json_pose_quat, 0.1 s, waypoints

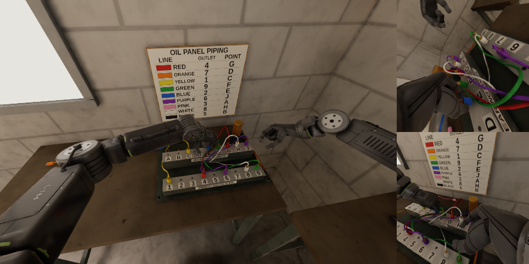R 508 -250 178, -24 61 -75, 96 24 -11, 17, tips 12 19 104, 13 60 105, 6 37 62, -8 34 55, -18 33 50. L 572 -47 85, 26 10 -96, -35 94 0, 2, tips 8 -30 104, 13 -51 105, 6 -38 52, -8 -36 47, -18 -35 43. Base. Head 0 42. Camera 135 -3 570, 74 0 -67, 0 -100 0
{"right": {"position": [0.508, -0.250, 0.178], "rotation": [0.307, -0.593, -0.724, -0.172], "gripper": 0.017, "thumb": [0.012, 0.019, 0.104], "index": [0.013, 0.060, 0.105], "middle": [0.006, 0.037, 0.062], "ring": [-0.008, 0.034, 0.055], "little": [-0.018, 0.033, 0.050]}, "left": {"position": [0.572, -0.047, 0.085], "rotation": [0.139, -0.176, 0.974, 0.026], "gripper": 0.002, "thumb": [0.008, -0.030, 0.104], "index": [0.013, -0.051, 0.105], "middle": [0.006, -0.038, 0.052], "ring": [-0.008, -0.036, 0.047], "little": [-0.018, -0.035, 0.043]}, "base": [0.000, 0.000, 0.000], "head": [0.001, 0.733]}

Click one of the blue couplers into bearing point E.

{"right": {"position": [0.509, -0.249, 0.177], "little": [-0.017, 0.033, 0.049]}, "left": {"position": [0.571, -0.042, 0.073], "rotation": [0.141, -0.176, 0.974, 0.028], "gripper": 0.000, "thumb": [0.017, -0.062, 0.087], "index": [0.020, -0.019, 0.087], "middle": [0.006, -0.038, 0.053], "little": [-0.018, -0.035, 0.044]}, "head": [-0.005, 0.735]}
